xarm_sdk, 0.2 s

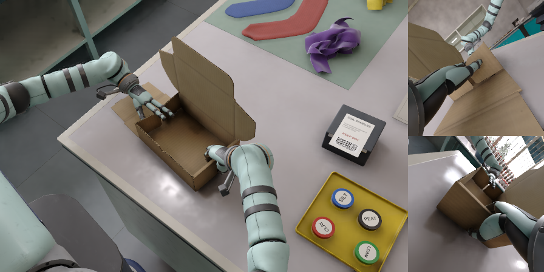R 496 -92 21, 1 9 -100, 13 99 9, 22, tips 13 33 102, 17 66 105, 4 68 104. L 491 167 0, -7 -54 -84, -17 84 -52, 40, tips 58 -74 73, 26 -122 79, 4 -131 83. Base. Camera 140 -480 924, 37 44 -82, 71 -70 -6
right.set_servo_cartesian([496.4, -92.0, 20.9, 174.7, -0.1, 172.4])
right.set_gripper_position(228)
right.move_thumb(12.6, 32.5, 102.5)
right.move_index(17.3, 65.6, 104.7)
right.move_middle(3.8, 67.8, 104.0)
left.set_servo_cartesian([491.0, 166.8, -0.1, -148.1, -8.7, -174.1])
left.set_gripper_position(426)
left.move_thumb(57.8, -73.7, 72.7)
left.move_index(26.3, -122.3, 79.1)
left.move_middle(4.2, -131.1, 83.2)
base.move(0.0, 0.0, 0.0)

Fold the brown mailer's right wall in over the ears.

right.set_servo_cartesian([496.7, -89.2, 14.5, 177.9, -0.2, 172.4])
right.set_gripper_position(70)
right.move_thumb(17.8, 66.2, 82.6)
right.move_index(16.9, 41.3, 98.7)
right.move_middle(3.7, 58.5, 103.0)
left.set_servo_cartesian([490.6, 167.0, -6.6, -148.9, -9.3, -173.9])
left.set_gripper_position(385)
left.move_thumb(57.2, -73.6, 72.7)
left.move_index(29.3, -120.4, 81.0)
left.move_middle(0.5, -128.1, 87.4)
